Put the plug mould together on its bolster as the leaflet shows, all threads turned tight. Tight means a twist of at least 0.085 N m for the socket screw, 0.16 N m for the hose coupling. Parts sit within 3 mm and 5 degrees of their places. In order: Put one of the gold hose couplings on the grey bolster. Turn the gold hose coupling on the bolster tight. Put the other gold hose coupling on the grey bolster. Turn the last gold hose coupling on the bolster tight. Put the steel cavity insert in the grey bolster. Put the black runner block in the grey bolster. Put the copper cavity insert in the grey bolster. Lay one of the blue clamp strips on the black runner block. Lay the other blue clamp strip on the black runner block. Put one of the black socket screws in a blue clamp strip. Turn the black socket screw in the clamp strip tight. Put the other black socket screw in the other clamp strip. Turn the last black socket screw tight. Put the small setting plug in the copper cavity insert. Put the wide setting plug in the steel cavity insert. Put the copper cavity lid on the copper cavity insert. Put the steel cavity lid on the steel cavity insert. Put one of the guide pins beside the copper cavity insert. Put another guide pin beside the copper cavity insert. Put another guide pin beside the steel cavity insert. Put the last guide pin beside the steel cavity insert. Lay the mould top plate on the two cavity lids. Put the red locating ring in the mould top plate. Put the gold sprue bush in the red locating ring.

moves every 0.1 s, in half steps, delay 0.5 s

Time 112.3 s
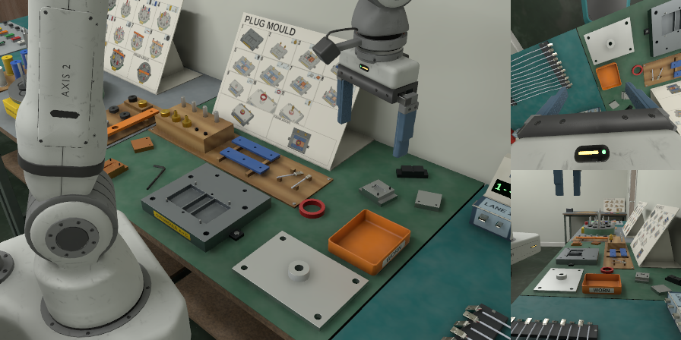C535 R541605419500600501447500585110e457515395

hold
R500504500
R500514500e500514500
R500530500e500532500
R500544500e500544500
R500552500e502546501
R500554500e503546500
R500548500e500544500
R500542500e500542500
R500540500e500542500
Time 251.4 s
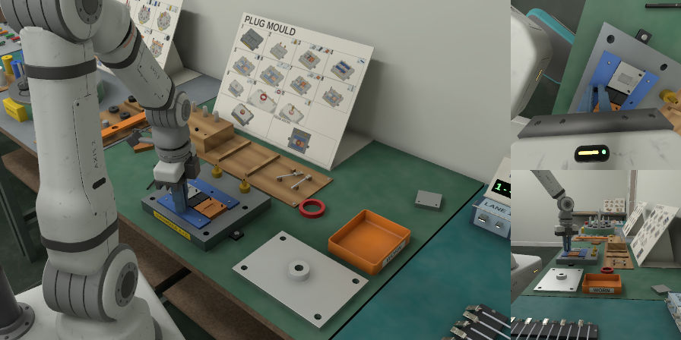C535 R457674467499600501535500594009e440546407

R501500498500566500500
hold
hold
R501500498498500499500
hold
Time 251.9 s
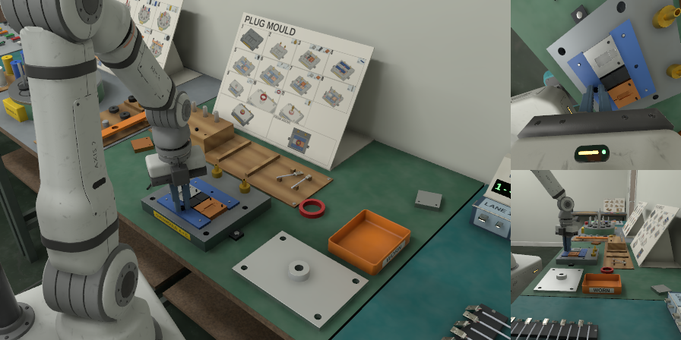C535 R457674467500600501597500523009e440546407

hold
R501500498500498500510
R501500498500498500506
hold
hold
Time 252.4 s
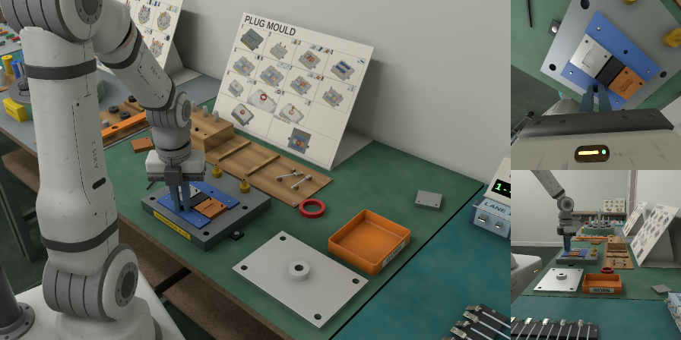C535 R457674467500600501600501493009e440546407

R500500500498492499500
R500500500498458499500
R499500502500418500500
R500500500500396500500
R500500500500392500500
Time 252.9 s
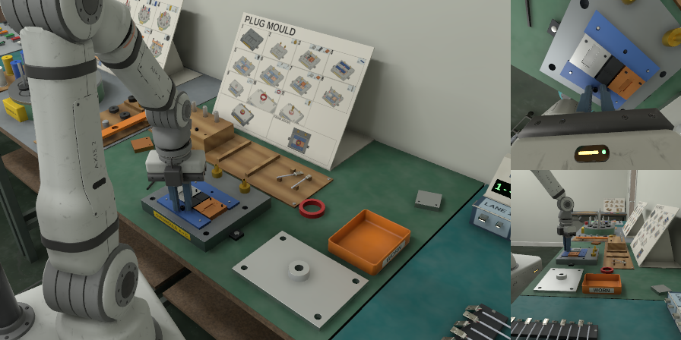C535 R457674467500600501600500494015e440546407

R500500500500392500500
R500500500499392502500
R500500500499392502500
R500500500500392500500
R498500499500392500500
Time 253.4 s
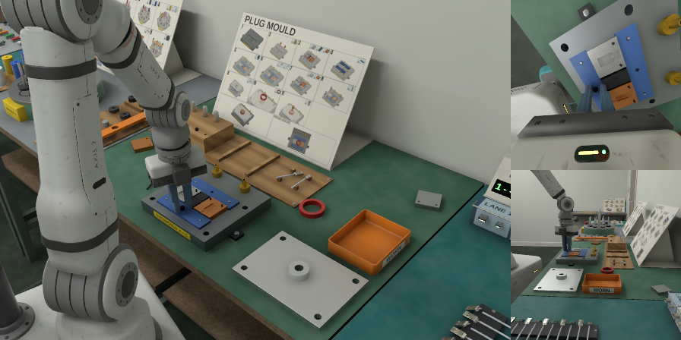C535 R457674467500600500587499550015e440546407

R498500499500392500500
R500500500500392500500
R500498500500392500500
R500498500500392500500
R500500500500392500500
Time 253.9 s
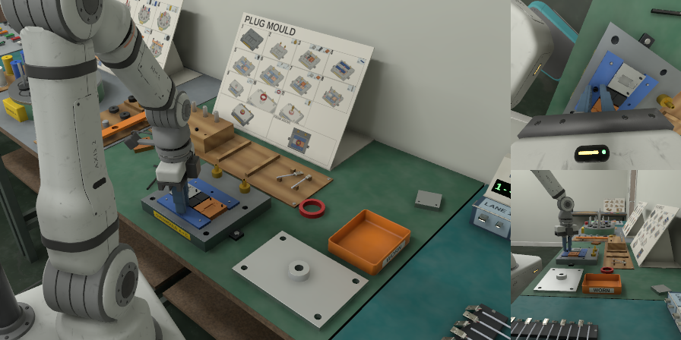C535 R457674467500600501508499600015e440546407

R500500500500392500500
R500500500498392499500
R500500500498392499500
R500500500500390500500
R500500500500392500500
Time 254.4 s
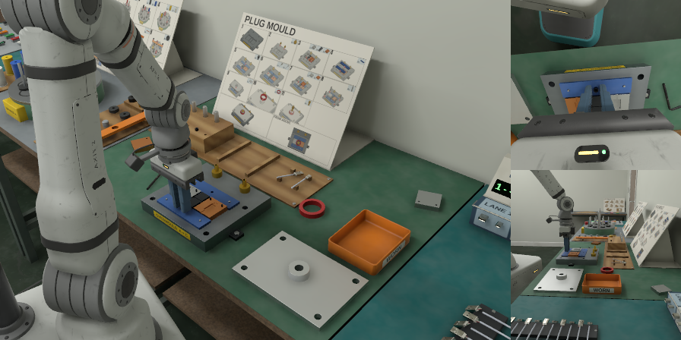C535 R457674467500600501422499563015e440546407

R500498500500392500500
R500500500500392500500
R500500500500392500500
R500500500500392500500
R500500500498392499500
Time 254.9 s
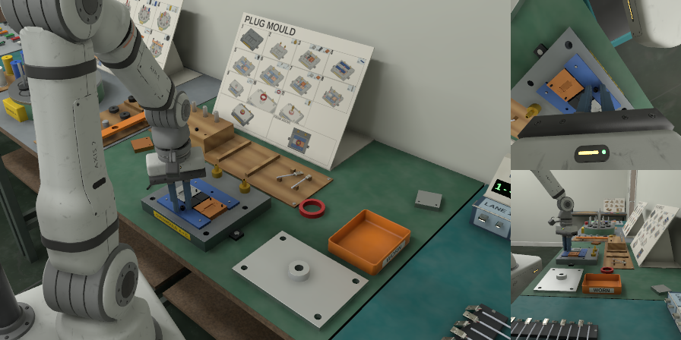C535 R457674467500600501404500470015e440546407

R501500498500392500500
R500498500500392500500
R500498500500392500500
R500500500500392500500
R500500500500392500500
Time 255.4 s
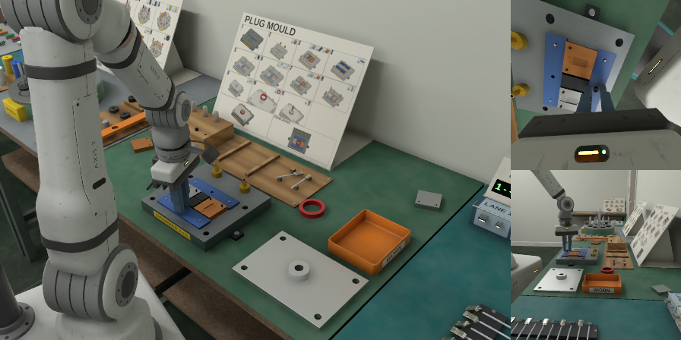C535 R457674467500600501470501405015e440546407

R500500500500398500500
R500500500500434500500
hold
R500500500500496500500
hold
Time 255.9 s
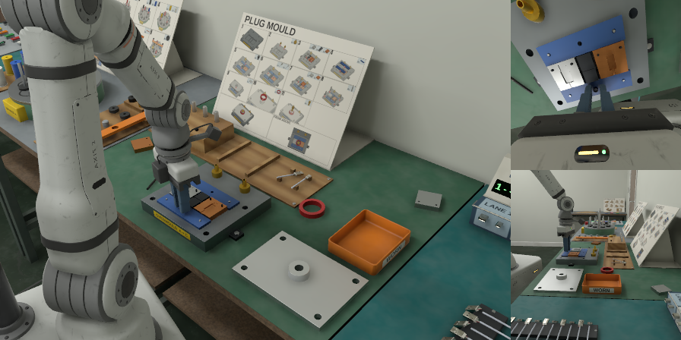C535 R457674467500600501562501422015e440546407

R500498500500500500485
hold
hold
hold
hold
hold
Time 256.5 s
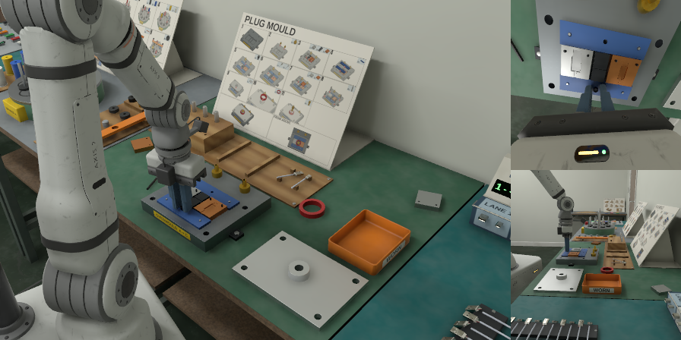C535 R457674467500600501587500451015e440546407

R500500500500508500500
R500502500500544500500
R500502500500582500500
R500502500500604500500
R500502500500608500500
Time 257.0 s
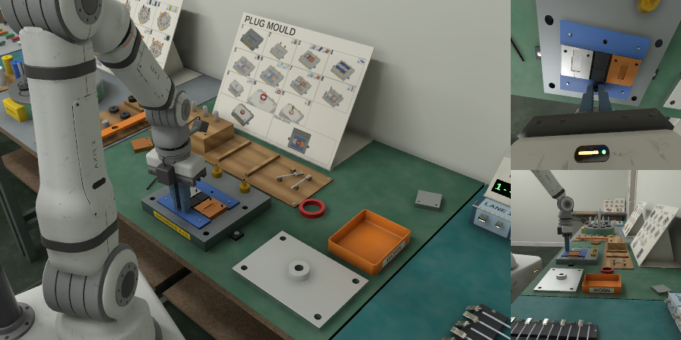C535 R457674467500600501587500451009e440546407

R500502500500610500500
R500502500500610500500
R500502500500610500500
R500502500500608500500
R500502500500608500500
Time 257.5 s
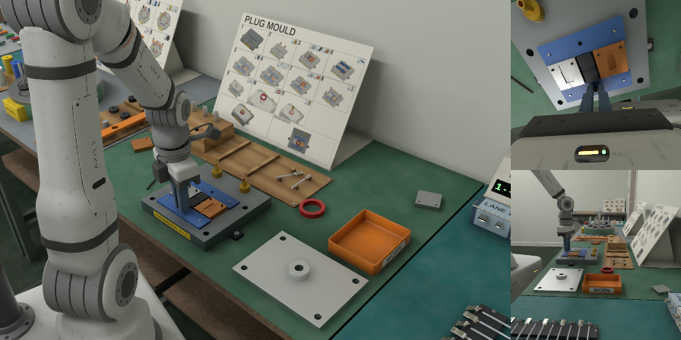C535 R457674467500600501546501411009e440546407

R500502500500610500500
R500502500500610500500
R500502500500610500500
R500502500500608500500
R500502500500608500500
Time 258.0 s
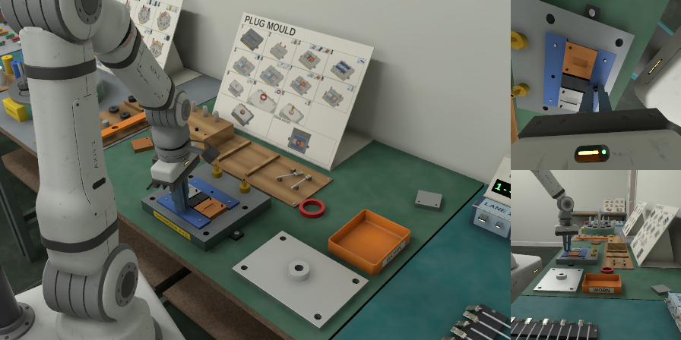C535 R457674467500600501453501412009e440546407

R500502500500610500500
R500502500500610500500
R500502500500608500500
R500502500500608500500
R500502500500610500500
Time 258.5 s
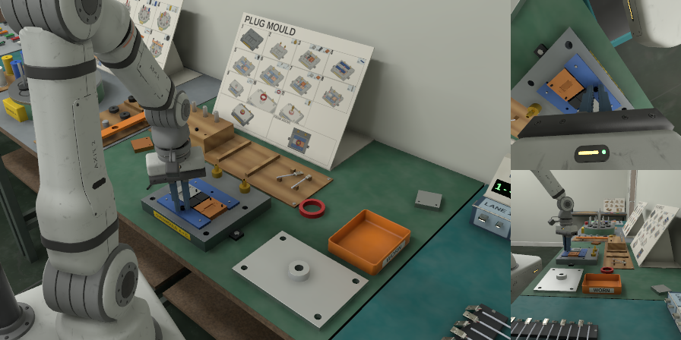C535 R457674467500600501401500489009e440546407

R500502500500610500500
R500502500500610500500
R500502500500608500500
R500502500501608498500
R500502500501610498500
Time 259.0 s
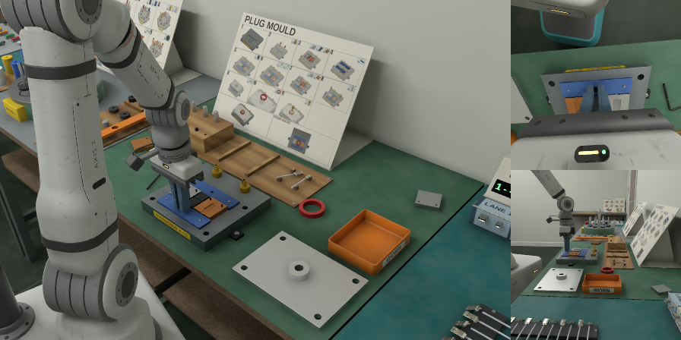C535 R457674467500600500435500576008e440546407

R500502500500610500500
R500502500502610501500
R500502500500608500500
R500502500500608500500
R500502500500608500500
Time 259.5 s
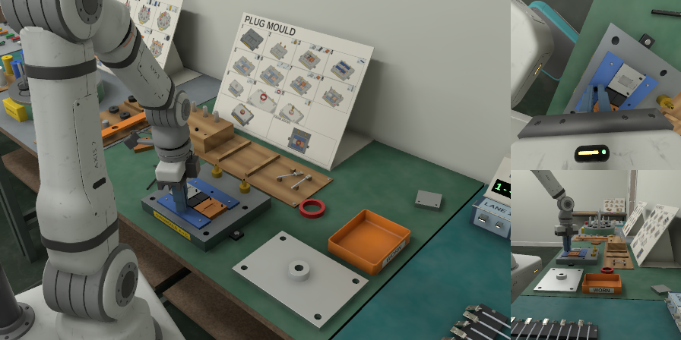C535 R457674467500600500527500596008e440546407

R500502500501602498500
R500500500501566498500
R500500500500526500500
hold
hold
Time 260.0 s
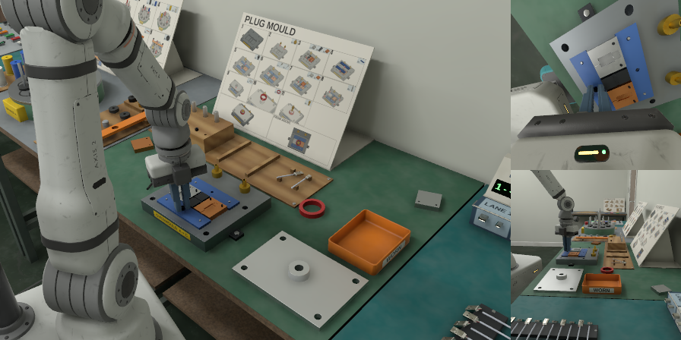C535 R457674467500600500597500523008e440546407

R500500500500500500510
R500500500500500500507
hold
hold
R500500500500494500500
R500500500500458500500
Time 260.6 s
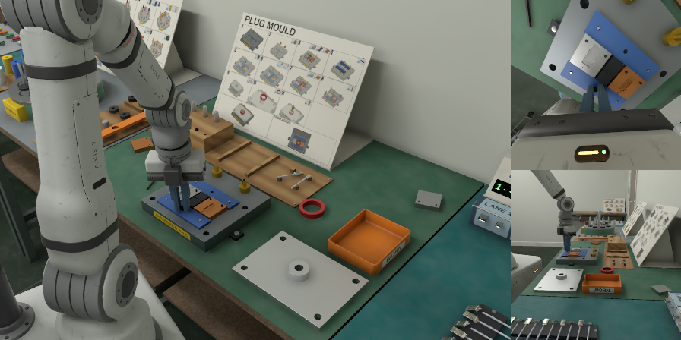C535 R457674467500600500600500493008e440546407

R500500500500418500500
R500500500500396500500
R500500500500392500500
R500500500500390500500
R500500500500392500500
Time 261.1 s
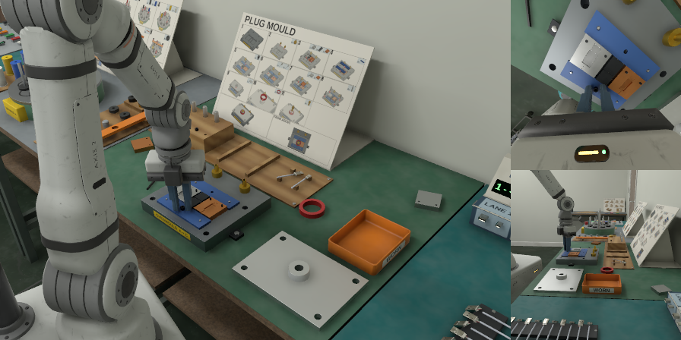C535 R457674467500600500600500495015e440546407

R500500500500392500500
R500500500500392500500
R500500500500392500500
R500500500500392500500
R500498500498392499500
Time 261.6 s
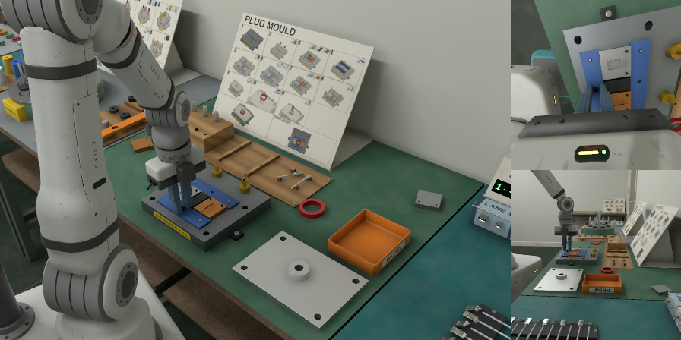C535 R457674467500600501569500572015e440546407

R500500500498392499500
R500500500500392500500
R501500498499392502500
R501498498500392500500
R500500500500390500500
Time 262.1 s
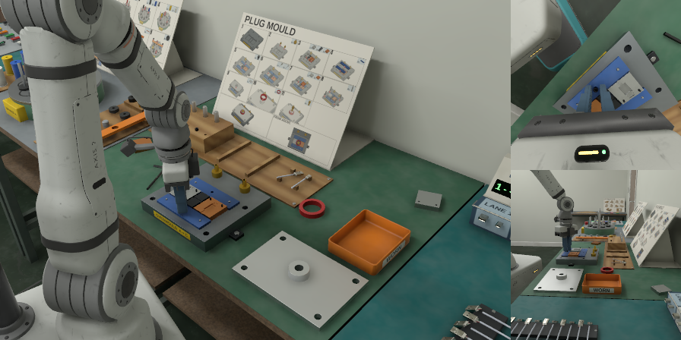C535 R457674467500600501479499598015e440546407

R498500499500390500500
R500500500498392499500
R500500500500392500500
R500500500500392500500
R500500500500392500500
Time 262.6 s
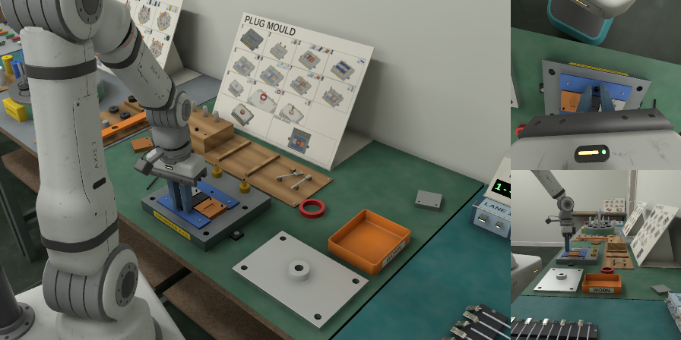C535 R457674467500600501407500538015e440546407

R500498500500392500500
R500498500500392500500
R500500500500392500500
R500500500500392500500
R500500500500392500500
